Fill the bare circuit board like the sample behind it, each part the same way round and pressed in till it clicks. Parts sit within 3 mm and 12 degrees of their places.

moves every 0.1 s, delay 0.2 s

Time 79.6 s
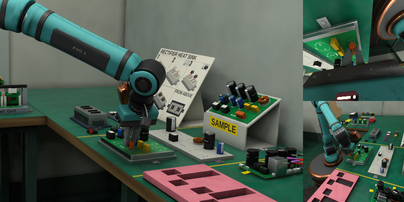C510 R487598613480590538412500453013

R499505500
R499507500
R498509501
R498512502
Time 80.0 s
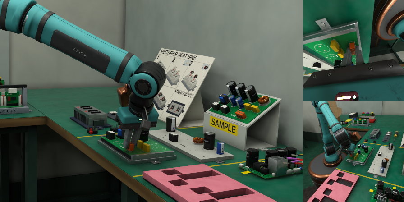C510 R487600613480590538412499453013

R498515502
R498516502
hold
hold
R498509501
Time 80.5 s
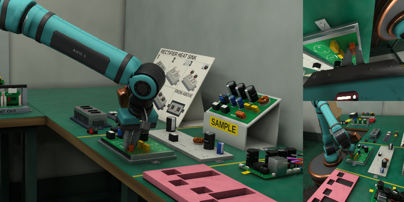C510 R487600613480590538412500453013

R499502500
R499500500
R499500500500500500510
hold
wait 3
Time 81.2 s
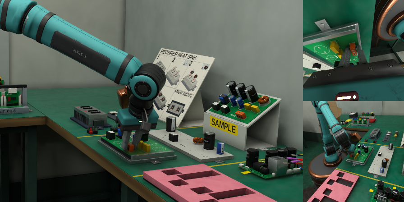C510 R487601613480590538412500453023

hold
R499492500
R499485500
R502477500500501499500
